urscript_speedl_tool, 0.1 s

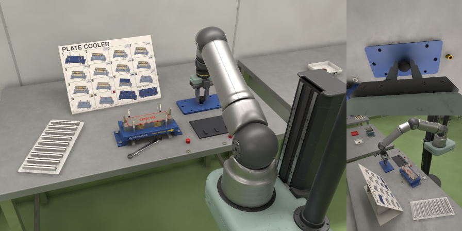R 145 820 1321, 0 100 0, 94 0 34, 31. Camera 856, 1 57 82, 100 -2 0

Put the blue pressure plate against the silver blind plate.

speedl(in_tool([-0.010, -0.009, -0.110, 0.00, 0.00, 0.00]), a=5)
rq_move(255)
